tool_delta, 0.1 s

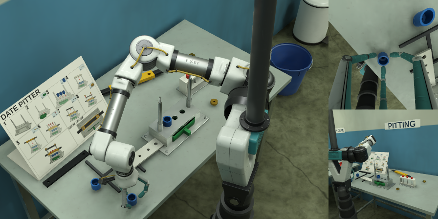R -119 1467 914, 6 99 9, 23 -10 97, 48, tips 0 -30 199, 26 15 199, -26 15 199. Base. Camera 1503, 0 74 68, 100 0 0

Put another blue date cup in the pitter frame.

R500500500500500500494t500505500i496497500m504497500 B500500500
